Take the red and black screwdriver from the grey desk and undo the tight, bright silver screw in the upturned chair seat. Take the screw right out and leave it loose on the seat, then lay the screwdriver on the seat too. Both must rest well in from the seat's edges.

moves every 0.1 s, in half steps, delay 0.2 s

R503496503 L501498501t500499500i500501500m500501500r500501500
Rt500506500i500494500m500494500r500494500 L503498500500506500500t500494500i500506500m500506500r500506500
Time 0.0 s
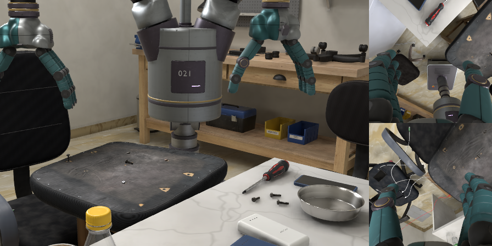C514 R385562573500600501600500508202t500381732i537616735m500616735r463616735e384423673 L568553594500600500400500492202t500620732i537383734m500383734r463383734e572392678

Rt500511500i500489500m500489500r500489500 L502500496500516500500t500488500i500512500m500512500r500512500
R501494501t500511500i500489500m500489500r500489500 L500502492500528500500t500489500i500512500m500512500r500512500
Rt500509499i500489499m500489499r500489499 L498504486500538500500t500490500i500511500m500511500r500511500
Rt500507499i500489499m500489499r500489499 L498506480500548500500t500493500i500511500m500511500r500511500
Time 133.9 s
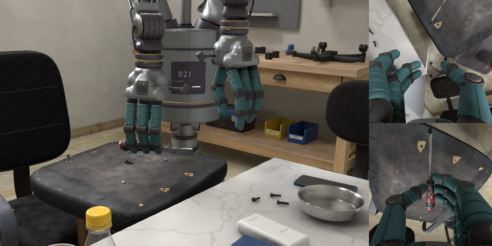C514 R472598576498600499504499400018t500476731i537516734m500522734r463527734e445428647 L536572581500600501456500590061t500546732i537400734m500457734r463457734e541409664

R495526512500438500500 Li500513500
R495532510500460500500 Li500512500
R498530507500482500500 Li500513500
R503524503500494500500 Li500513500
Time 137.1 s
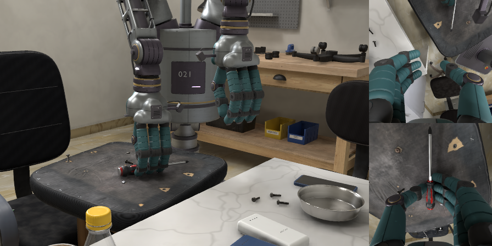C514 R471615578498600499545500411018t500475731i537516734m500522734r463527734e441441643 L536572581500600500456500590059t500545732i537457734m500458734r463458734e541409664

hold
R500496503
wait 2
R500498503501500499500t500509497i500496499m500495499r500494499 Lt500496500i500503501m500503501r500503501
R500498503503500497500t500502500i500499500m500499500r500499500 Lt500495500i500504501m500504501r500504501
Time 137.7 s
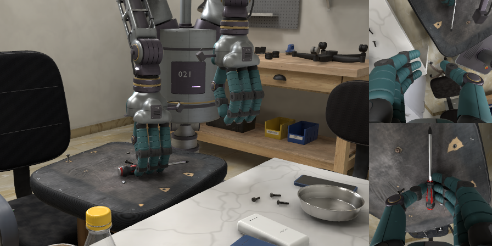C514 R471615578498600499545500410018t500475731i537516734m500522734r463527734e441440643 L536572581500600501456500590059t500545732i537457734m500458734r463458734e541409664

Rt500499500i500501500m500501500r500501500 Li500505500m500504500r500505500
R501498501t500499500i500501500m500501500r500501500 Lt500497499i500502499m500502499r500502499
Rt500498499i500502499m500502499r500502499 Lt500493498i500504499m500504499r500504499
R500494503t500497500i500502500m500502500r500503500 Lt500499500i500501500m500501500r500501500
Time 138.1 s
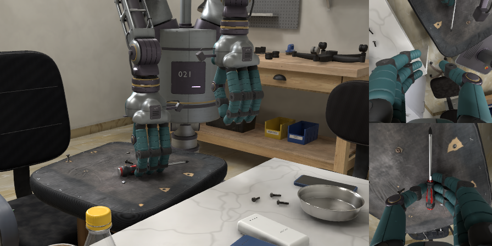C514 R470615578500600500545501411021t500474732i537517735m500523734r463528734e440442643 L536572581500600501456500590052t500541732i537461735m500461735r463462735e541409664

R500474503t500492500i500510500m500507500r500507500
R499448501t500487500i500519500m500512500r500512500
R489418499t500487500i500519500m500513500r500512500 Lr500499500
R470406500r500507500 Lt500501500
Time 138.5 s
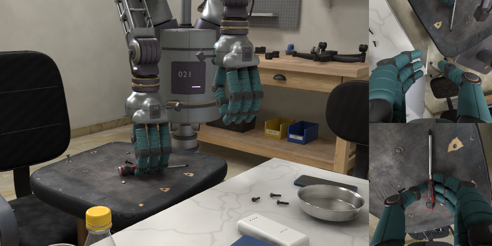C514 R470612578500600500545500410030t500469732i537523735m500527734r463532734e439437644 L536572581500600501456499590048t500539731i537462734m500463734r463463734e541409664

R442412495i500505500r500501500
R418430492r500498500 L499498501
R404444492 L487502501
R399450491 L474506501
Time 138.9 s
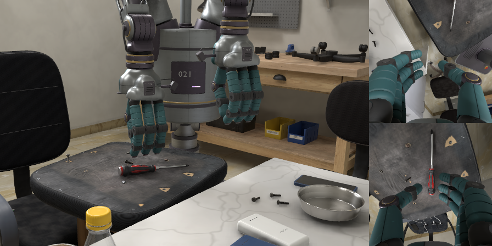C514 R462594577499600499545499411051t500459732i537539735m500538734r463541734e430424650 L537572581500600501456499590049t500540732i537462734m500463734r463462734e541409664

R396452491 L460510501
R396452491 L449514500
R399454491 L435520499500502500500
R400452490e444504521 L424526498
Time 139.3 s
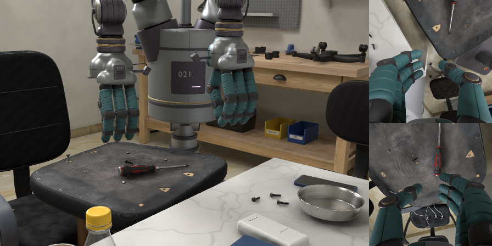C514 R440584575500600500545500411052t500458732i537539735m500539734r463539734e417420656 L530574581500600501456499590049t500540732i537462734m500463734r463462734e536412663

R400452490 L414532496
R399452491 L411536499497502500500
R401452492 L408538499
R405454493 L411542499
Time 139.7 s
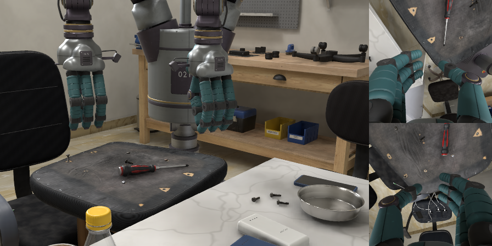C514 R418574573500600500545500411052t500458732i537539735m500539734r463539734e405418662 L512581580500600502457499590049t500540732i537462734m500463734r463462734e525420661

R422462494 L411548499
R445472495 L414550499
R473484500 L421548498
L429546499
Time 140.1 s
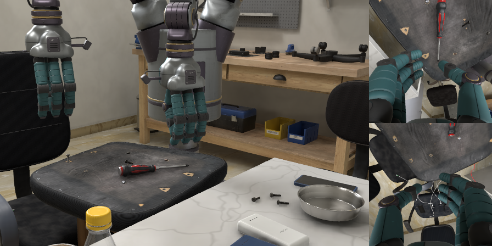C514 R399566571501600500545500411052t500458732i537539735m500539734r463539734e398418666 L492592579501600502457499590049t500540732i537462734m500463734r463462734e512432660

R504496502 L439538498
L451530499
R503496503 L465520499
L474514501
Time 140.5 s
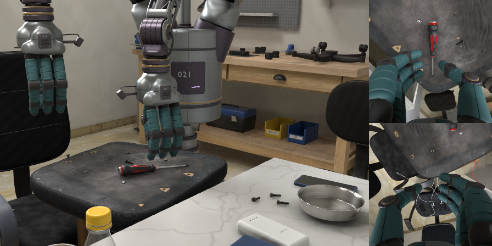C514 R397565571500600500544500410052t500458732i537539735m500539734r463539734e398418666 L477602578501600502457499590049t500540732i537462734m500463734r463462734e504444659

L487506501
hold
R501496501
hold
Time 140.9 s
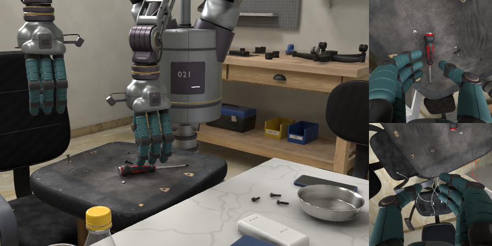C514 R397565571500600500545500410052t500458732i537539735m500539734r463539734e398417666 L472605578501600501457500590049t500540732i537462734m500463734r463462734e502446659

hold
hold
L501498501t500499500
L500502500t500495499i500503500m500503500r500503500
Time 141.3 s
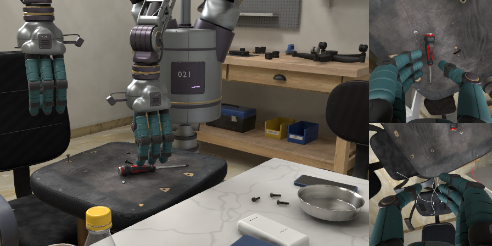C514 R397565571500600500545500410052t500458732i537539735m500539734r463539734e398418666 L472605578500600500457500590049t500540732i537462734m500463734r463462734e502446659

L500506500500498500500t500499500i500501500m500501500r500501500
L500508500t500494498i500503499m500503499r500503499
L500508500500498500500t500500501i500501500m500501500r500501500
L501508501t500497500i500502500m500502500r500502500
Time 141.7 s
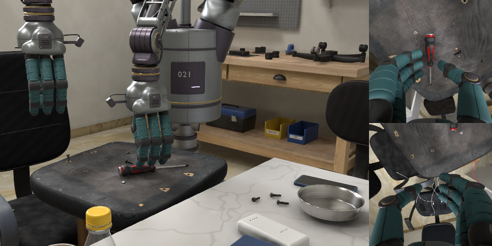C514 R397565571500600500545500410052t500458732i537539735m500539734r463539734e398418666 L472607578501600500456500590045t500537731i537464734m500465734r463464734e502448659

L501508501t500495499i500503500m500503500r500503500
L501506501t500502500i500500501m500499500r500500501
L501506501i500499500
L501506501t500504501
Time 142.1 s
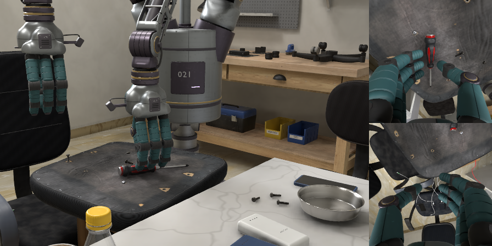C514 R397565571500600500545500410052t500458732i537539735m500539734r463539734e398418666 L472609578501600501456500590039t500534731i537466734m500467734r463466734e502451659

L503508503i500499500r500499500
L503508503
L503508503
L501506501
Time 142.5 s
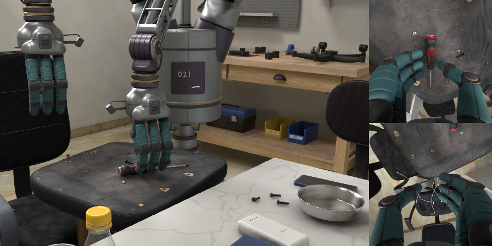C514 R397565571500600500545500410052t500458732i537539735m500539734r463539734e398418666 L472612577501600501456500590045t500538732i537465734m500465734r463465735e502453658

L500506503
L500506503
L501508501
L501508501
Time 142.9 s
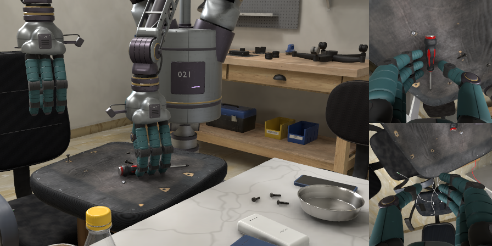C514 R397565571500600500545500410052t500458732i537539735m500539734r463539734e398418666 L472614578501600501456500590045t500538732i537465735m500465734r463464735e501455658

L501496504
hold
L501496501
hold
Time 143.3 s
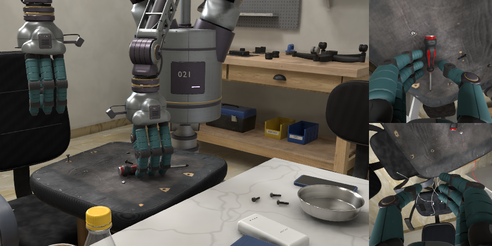C514 R397565571500600500545500410052t500458732i537539735m500539734r463539734e398418666 L472614578500600501456500590045t500538732i537465734m500465734r463465735e502455658

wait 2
L503500503499498501500t500498500i500502500m500502500r500503500
L503502503t500496500i500505500m500504500r500505500
L503502503
Lt500496500i500505500m500504500r500505500
